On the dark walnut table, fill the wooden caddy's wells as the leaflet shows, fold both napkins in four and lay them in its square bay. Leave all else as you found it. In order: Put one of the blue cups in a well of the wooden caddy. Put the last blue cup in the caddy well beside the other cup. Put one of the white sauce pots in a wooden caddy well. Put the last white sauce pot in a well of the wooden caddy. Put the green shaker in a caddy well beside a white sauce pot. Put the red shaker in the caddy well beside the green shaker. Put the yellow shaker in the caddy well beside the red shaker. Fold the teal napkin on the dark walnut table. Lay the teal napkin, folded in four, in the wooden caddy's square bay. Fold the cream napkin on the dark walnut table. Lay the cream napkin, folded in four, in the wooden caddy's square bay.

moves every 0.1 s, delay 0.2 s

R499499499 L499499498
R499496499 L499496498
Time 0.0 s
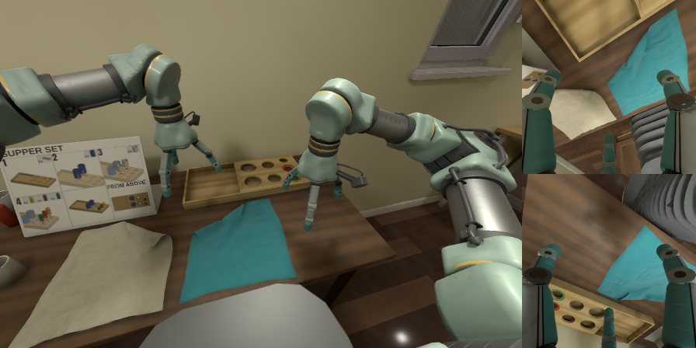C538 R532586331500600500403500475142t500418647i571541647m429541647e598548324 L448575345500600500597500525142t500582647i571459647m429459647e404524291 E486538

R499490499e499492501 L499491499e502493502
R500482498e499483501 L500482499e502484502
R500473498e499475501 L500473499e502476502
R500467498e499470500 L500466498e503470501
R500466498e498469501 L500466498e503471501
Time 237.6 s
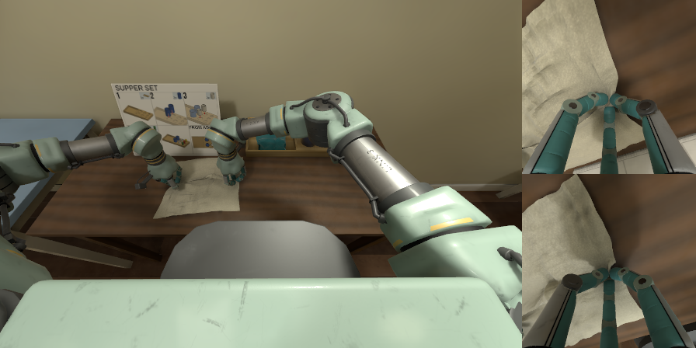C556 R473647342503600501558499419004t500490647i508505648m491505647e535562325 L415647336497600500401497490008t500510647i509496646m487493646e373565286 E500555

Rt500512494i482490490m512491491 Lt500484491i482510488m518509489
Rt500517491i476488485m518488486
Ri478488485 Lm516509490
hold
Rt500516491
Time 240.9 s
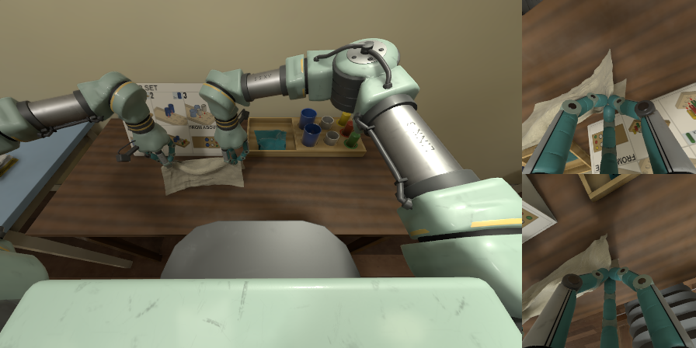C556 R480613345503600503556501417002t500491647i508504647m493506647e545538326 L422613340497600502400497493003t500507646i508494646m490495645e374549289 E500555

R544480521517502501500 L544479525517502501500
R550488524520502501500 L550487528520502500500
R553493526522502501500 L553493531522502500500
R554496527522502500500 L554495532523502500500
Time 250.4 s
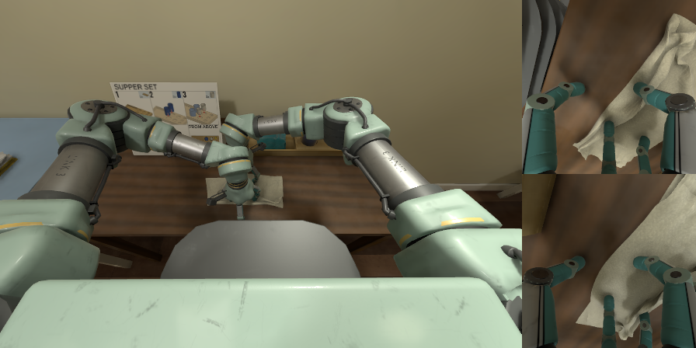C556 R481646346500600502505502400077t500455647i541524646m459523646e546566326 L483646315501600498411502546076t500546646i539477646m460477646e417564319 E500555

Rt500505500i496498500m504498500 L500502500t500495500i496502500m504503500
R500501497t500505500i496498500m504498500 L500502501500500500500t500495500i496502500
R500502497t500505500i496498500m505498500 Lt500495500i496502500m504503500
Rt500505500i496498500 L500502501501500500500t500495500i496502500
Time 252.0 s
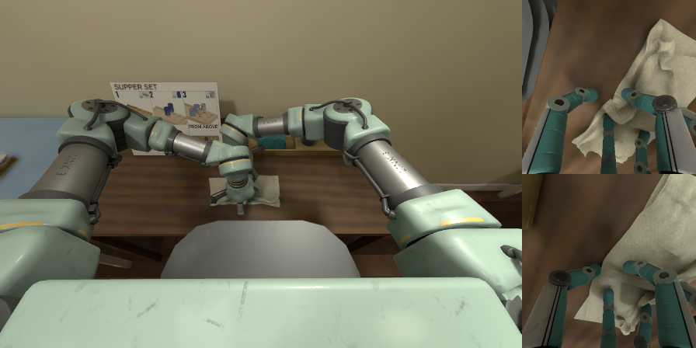C556 R481646344500600499505499400040t500480647i528515646m472515646e546566326 L483646317500600501411500546041t500528647i522487647m473483646e417563320 E500555

R501502497497500500500t500505500i496498500m504498500 L500502501503500500500t500495500i495503500m504503500
R501502497497500500500t500505500m504498500 L500502501t500495500i495503500m504503500
R501502496497500500500t500505500i496498500m504498500 L500502501503500500500t500495500i496502500m504503500
R501502496497500499500t500504500i496498500m504498500 L500502502503500500500t500495500i496502500m504503500
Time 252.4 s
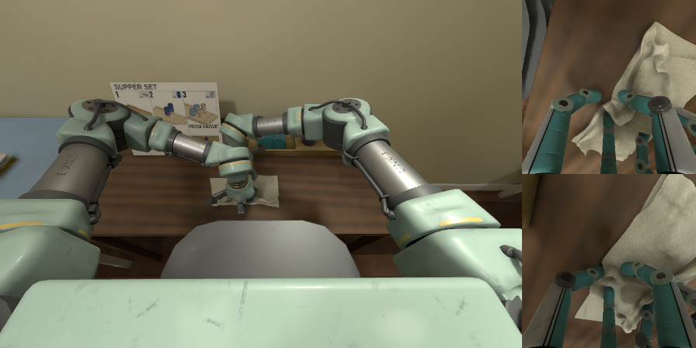C556 R481646344500600497505497400029t500486646i524513646m477513646e546566326 L483646317500600503411499546029t500522647i517490646m478487646e417563320 E500555

R501502496497500499500t500504500m504498500 L500502502503500500500t500495500i496502500m504503500
R501502496497500500500t500504500i496498500m504498500 L500501502503500500500t500495500m504503500
R501502496497500500500t500504500i496498500m504498500 L500501501503500500500t500495500i497502500m504503500
R501502496497500500500t500504500m504498500 L501502501t500495500i497502501m504503500
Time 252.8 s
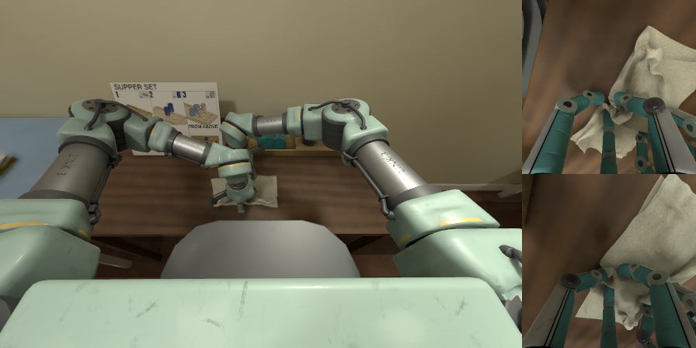C556 R481646343501600494505494400019t500491646i520511646m481511646e545566326 L483646318500600506411497546018t500515647i512493646m482489646e417563320 E500555

R501502496497500500500t500504500i496498500m504498500 L501502501503500501500t500495500i497502501m504503500
R501502496497500500500i496498500m504498500 Lt500495500i497502501m504503500
R501502496497500500500t500504500i496498500m504498500 L500502501503500500500t500495500i496502500m505503500
R501503496497500499500i496498500m504498500 L500502502503500500500t500494500i496502500m505503500
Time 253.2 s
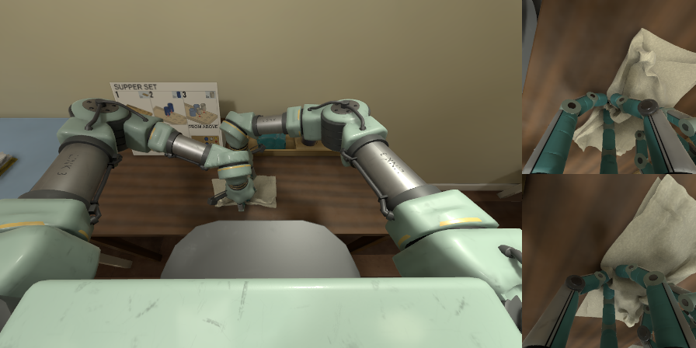C556 R481646342500600491505491401011t500496646i516509647m485509646e545567326 L483646318500600509411496546009t500510647i509495646m486492647e418563320 E500555

Rt500503500i495497500m504498500 Lt500494499i495502500m506503499
R501503497t500499500m505497500 L500502501t500498499i496502500m501501499
R502503497t500500499i494496499 Lt500491496i491505495m510507495
R502503498499500500500t500504498i494497497m505497497 L500502501t500485492i484509490m517511490
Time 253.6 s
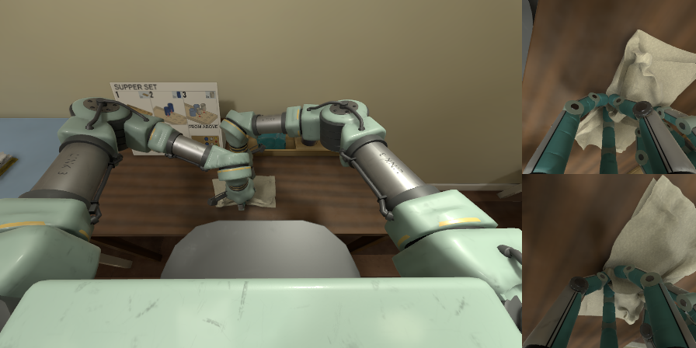C556 R481646342501599489505489401007t500497647i514508648m487508647e544567326 L483646319500599511411495546005t500508648i508496648m488492648e418563320 E500555

Rt500511495i487493493m512494493 Lt500481489i480512485m522514486
Rt500516491i481490488m519491488
Rt500517490i479488486m520488487
Rm520488487
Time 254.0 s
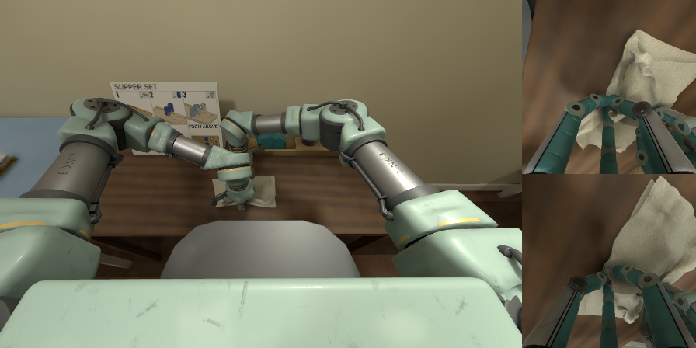C556 R481646342501599488505488401006t500497647i513508647m487507647e544567326 L483646319500599511411495546001t500506648i506496647m490493647e418563320 E500555

hold
R501502498
R501501498
R501498498 L500497500
R501493498 L500493500
R501485498 L500484500
R501478498 L501477499
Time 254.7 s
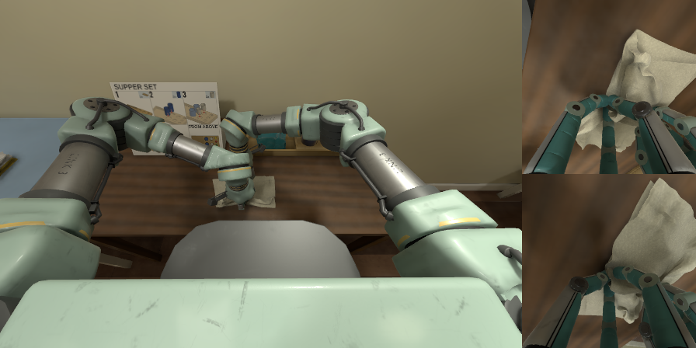C556 R481646341501599488505488401005t500498647i512508647m487508647e544566326 L483645319500599511411494546000t500506647i506496647m490493647e418562320 E500555

R501477498 L501477498
R501481498 L501481498
R501488499
hold
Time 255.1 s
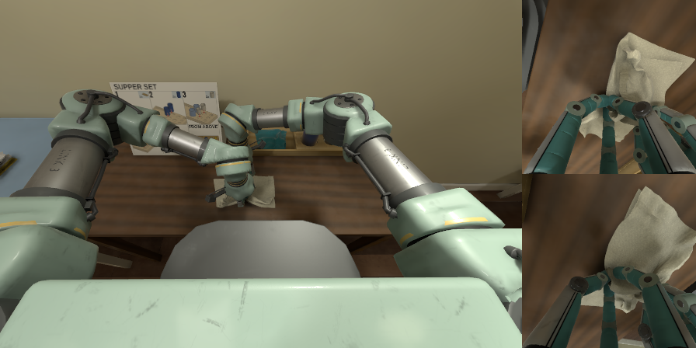C556 R481639341501599488505488401005t500498647i512508647m487508647e545562326 L483639319500599512411494546000t500506647i506497646m490493647e417558320 E500555

hold
hold
hold
R502492499500503500500 L500492500500503500500
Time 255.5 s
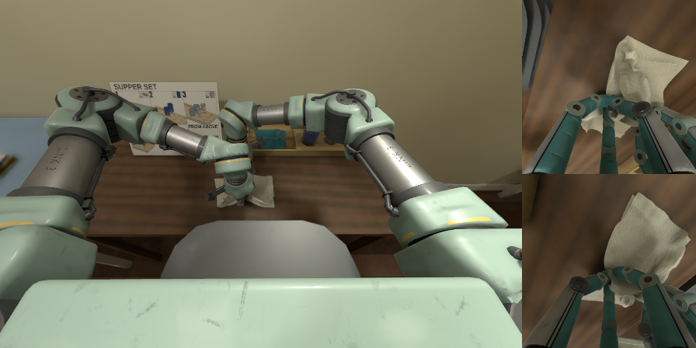C556 R481638341501599488505488401005t500498647i512508647m487508647e545561326 L483638319500599512411494546000t500506647i506497646m490493647e417557320 E500555

R503484500500506500500 L498484502501506500500
R505470503500512500500 L496470505501512500500e491473498
R508459505500517500500 L494459507501517500500
R511452508500521500500 L494452511501521500500
R514452509500523501500 L496453513501523501500
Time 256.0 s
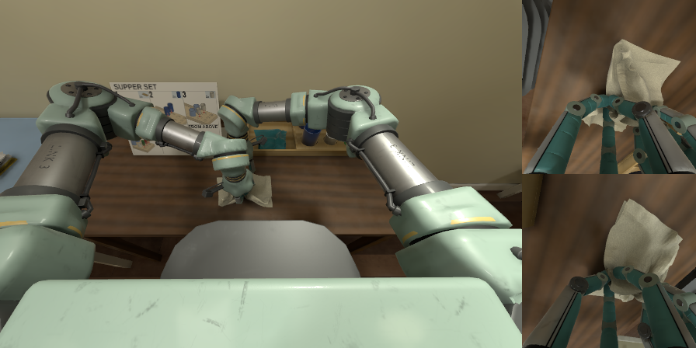C556 R482633342500599488497488401005t500498647i512508647m488508647e548557327 L482632320501599512415494553000t500506647i506497646m490493647e415551319 E500555

R518456512501524501500 L500457517502524501500
R522461515503524501500 L504463521503524501500
R525469517504524501500 L508471525504524502500
R527474518504524502500 L511477529504524502500
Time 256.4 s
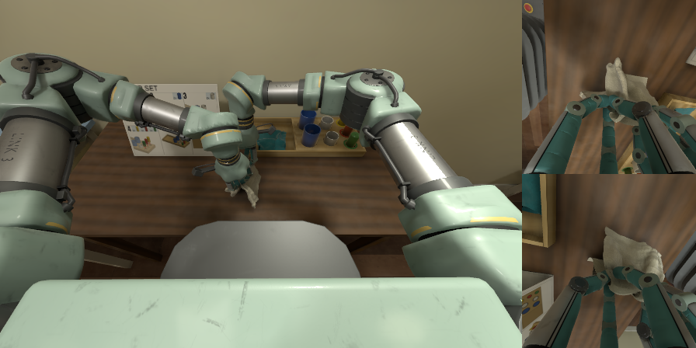C556 R487619346496599489471488405005t500498647i512508647m488508647e555550327 L480619325503599513432493573000t500506647i506497646m490493647e412539317 E500555

R529478519504524502500 L513480530505524502500
R529479520505524502500 L514481531505524502500
R529480520505524502500 L514482531506524502500e512486501
R528480520506524502500 L513482532506523502500e512487501
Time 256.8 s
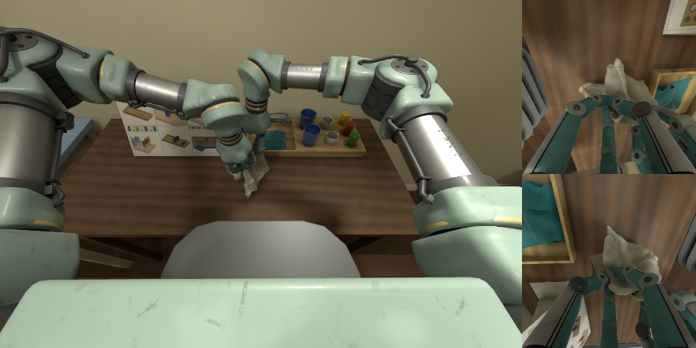C556 R495610353492600495446492416005t500498647i512508647m488508647e565546327 L483611335506598516454488588000t500506647i506497646m490493647e414533317 E500555

R527481521507523502500 L513484533507523502500e513488501
R525483523508522503500 L512484534508522503500
R523485524510521504500 L512486537510521504500
R521487526511520506500 L512487539512520505500
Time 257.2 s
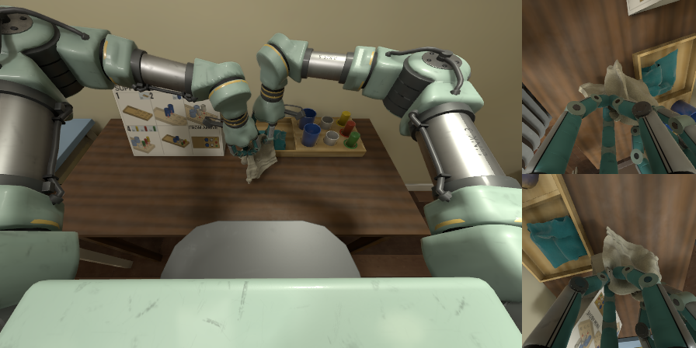C556 R504604360489599505426495433005t500498647i512508647m488508647e574543325 L488605346508597521479481596000t500506647i506497646m490493647e418528317 E500555

R519488527513519506500 L511488541514519506500
R518490528514518506500 L511489542515519507500
R517490528515518506500 L511490542515519507500
R516490528516518507500 L511490543516518507500
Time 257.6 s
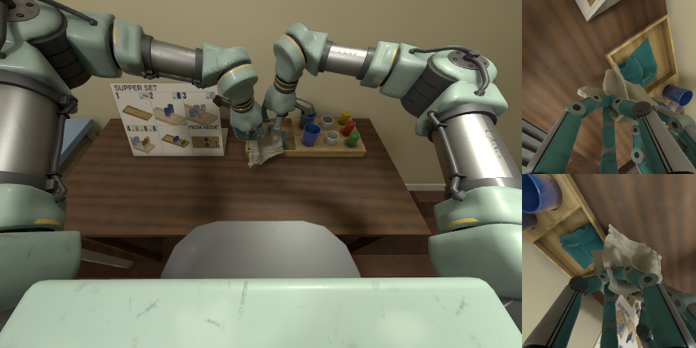C556 R510600370486597520413497451005t500498647i512508647m488508647e581544323 L491601359508594532503468595000t500506647i506497646m490493647e423525318 E500555

R515491529516518507500 L510490544516518506500
R514492531516517507500 L509492545516517506500
R512495535516515507500i480488487 L507495547516515506500
R509499540517513506500 L506498550517513506500
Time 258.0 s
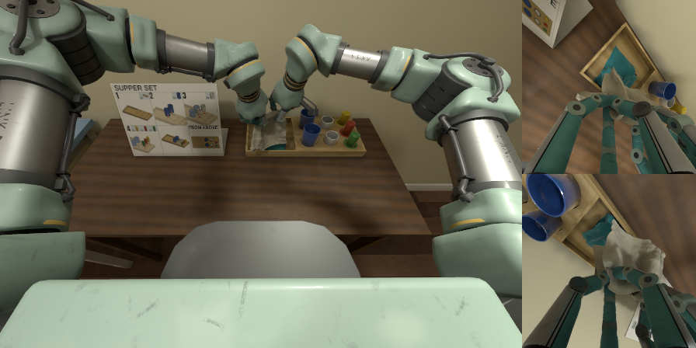C556 R515597380485591540405497470005t500498647i512508647m488508647e586546322 L494598375509588546525453585000t500506647i506497646m490493647e428526319 E500555

R506504547518510505500 L503502554518510505500
R503508552519508505500 L502506557519507505500
R501511556520506505500 L500509560520505504500
R500513557520505504500 L500511561520505504500
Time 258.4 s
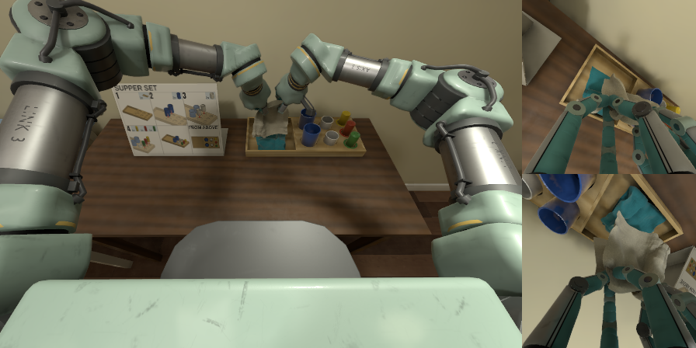C556 R518597395485580558402495483005t500498647i512508647m488508647e585553322 L496598393511579560540441570000t500506647i506497646m490493647e433531321 E500555

R500515555519504504500 L499513559520504504500e525539507
R500517551518503503500 L499516553518504503500e526542506
R500524538514502502500 L499523540514503502500e525541504
R499531523509501501500 L499530525509502501500
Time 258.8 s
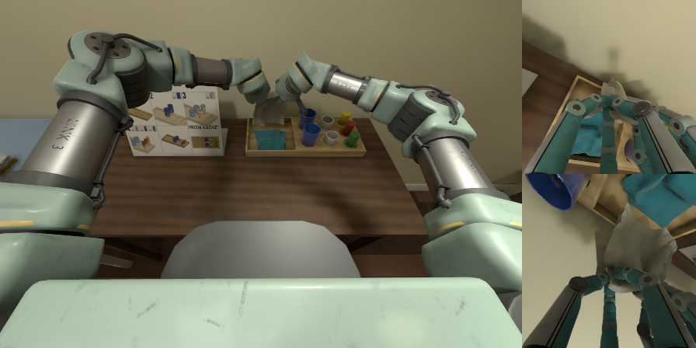C556 R518602414485565574401492487005t500498647i512508647m488508647e578564323 L496602413510565575547430554000t500506647i506497646m490493647e441542324 E500555

R499534507504501501500 L499534508
R499533494500501500500 L499532494500500500500
R499527480495500500500 L499526480495500500500
R499521469491500500500e509503496 L500521469491500500500
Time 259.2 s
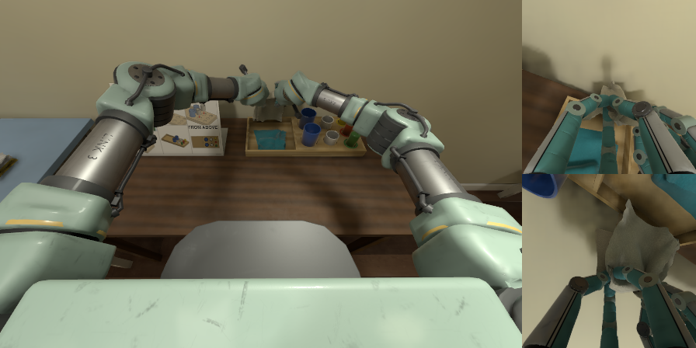C556 R518613422486558580401492488005t500498647i512508647m488508647e574573322 L496612421511558581550426546000t500506647i506497646m490493647e445552324 E500555

R500515462489500500500 L499515462489500500500
R500514459488500500500 L499514459488500500500
R500515459488500500500 L499515459488500500500
R500516461488500500500 L499517460488500500500
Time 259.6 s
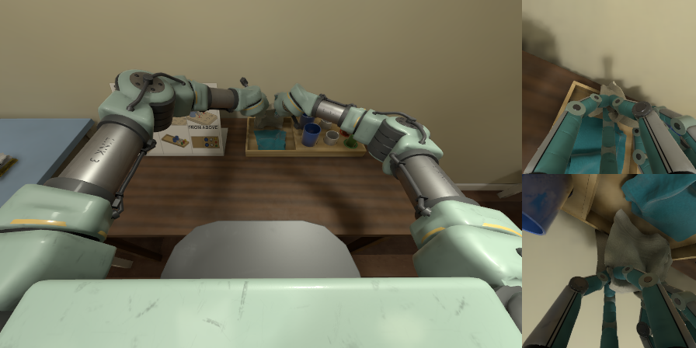C556 R518619413486565575401491489005t500498647i512508647m488508647e579574321 L496619413511565575550431552000t500506647i506497646m490493647e441552324 E500555

R500518463489500500500 L499518463489500500500
R500520466490500500500 L499519466490500500500
R500522470491500500500 L499521470491500500500
R500522475492500500500 L499522474492500500500
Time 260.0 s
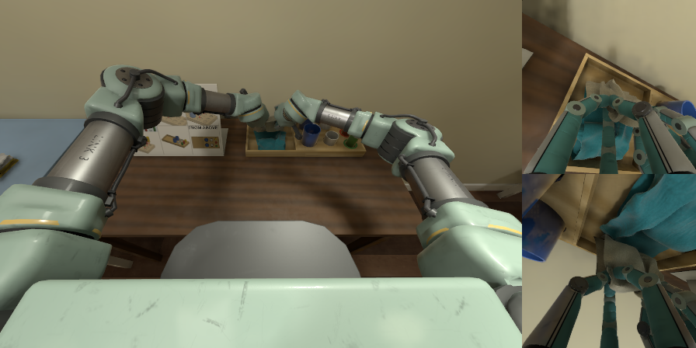C556 R518626401486574566401490490005t500498647i512508647m488508647e583575319 L496625400512574566549438561000t500506647i506497646m490493647e437551324 E500555

R499519481494500500500e500505499 L500519480494500500500
R499513487496500500500e499503500 L500514486496500500500
R499507492
L499502496
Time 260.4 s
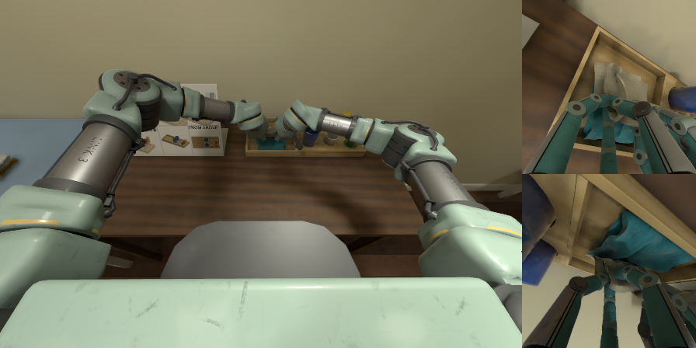C556 R519633393486579559401489491005t500498647i512508647m488508647e585576318 L496633392512579560549443566000t500506647i506497646m490493647e436553324 E500555

hold
hold
hold
hold
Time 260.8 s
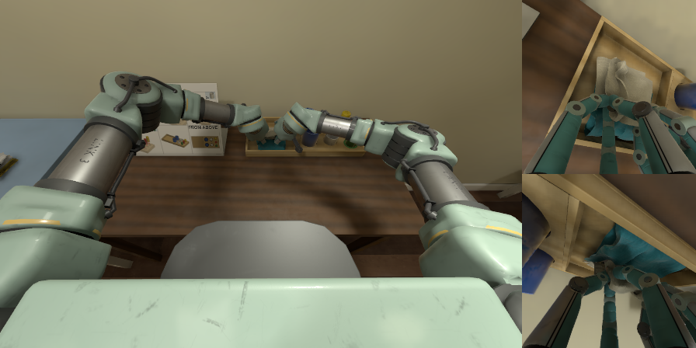C556 R519634392486580558401489491005t500498647i512508647m488508647e585576318 L496634391512580559549444567000t500506647i506497646m490493647e436553324 E500555

hold
R498498499 L499499498
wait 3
Rt500515490 L499498499t500483490i482510487m520512487
Rt500506495i487492492m512492492 Lt500492494i490506492m512508492
Rt500488499i501500497m498499497 Lt500509498i506496498m497500497
Rt500477500i511506499m489505499 Lt500516499i517490500m487494499
